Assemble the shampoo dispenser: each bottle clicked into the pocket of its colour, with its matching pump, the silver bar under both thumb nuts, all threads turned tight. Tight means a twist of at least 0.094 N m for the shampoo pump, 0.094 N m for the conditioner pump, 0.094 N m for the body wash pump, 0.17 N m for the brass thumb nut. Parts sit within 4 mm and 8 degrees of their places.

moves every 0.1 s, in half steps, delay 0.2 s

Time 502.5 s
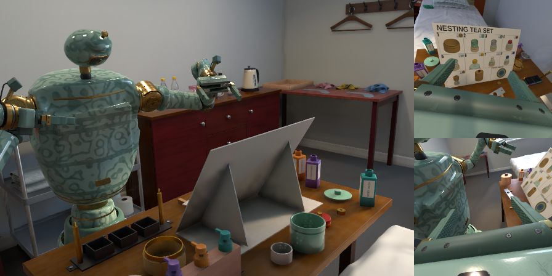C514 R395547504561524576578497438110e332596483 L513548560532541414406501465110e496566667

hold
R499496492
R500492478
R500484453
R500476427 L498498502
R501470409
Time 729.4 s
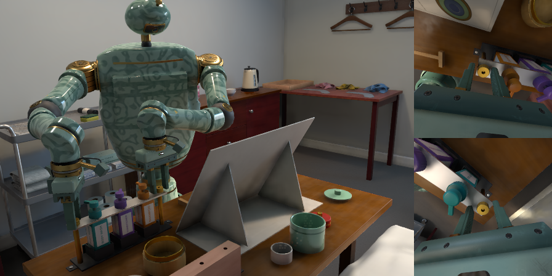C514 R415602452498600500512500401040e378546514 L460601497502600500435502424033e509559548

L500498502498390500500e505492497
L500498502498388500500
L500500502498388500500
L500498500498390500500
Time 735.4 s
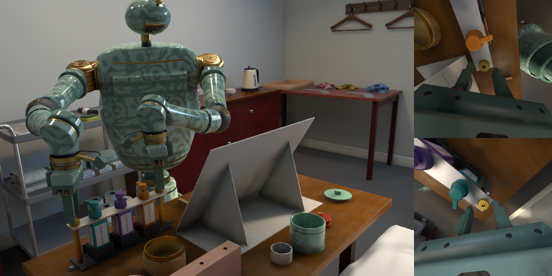C514 R414596452498600500514500401040e376544514 L461596496502600500475500597040e506560548

R449462554502444500500 L549460449498440500500
R456470546502454500500 L541470458498452498500
R471480532502468500500 L531480473498466498500
R483488519502480500500 L519488483498480500500
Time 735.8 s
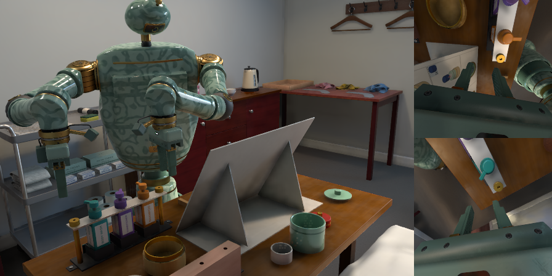C514 R405584462498600499546500411040e360542517 L469584487502600501442501581040e508549544

R492494511
R497498504502498502500 L502498498500498500500
hold
hold
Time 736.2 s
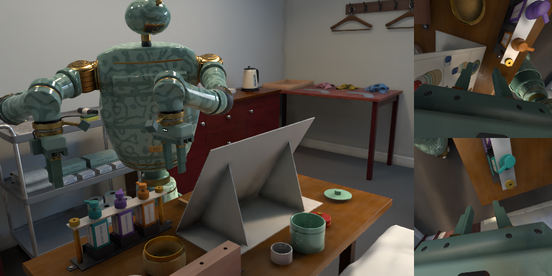C514 R401581466498600499560500420040e354541519 L474581482502600501429501570040e508545543

hold
hold
hold
hold
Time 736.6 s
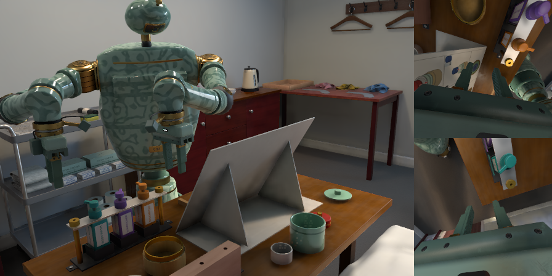C514 R401581466497600500560501420040e354541519 L474581482502600501428501570040e508544543

hold
hold
hold
hold
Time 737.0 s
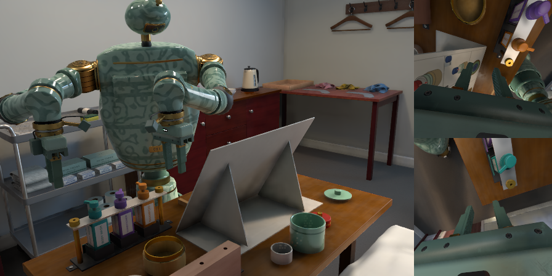C514 R401581466497600500560501420040e354541519 L474581482502600501428501570040e508545543

hold
hold
hold
hold
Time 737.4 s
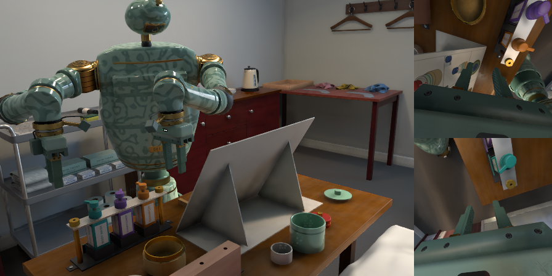C514 R401581466497600500560501420040e354541519 L474581482502600501428501570040e508545543

done
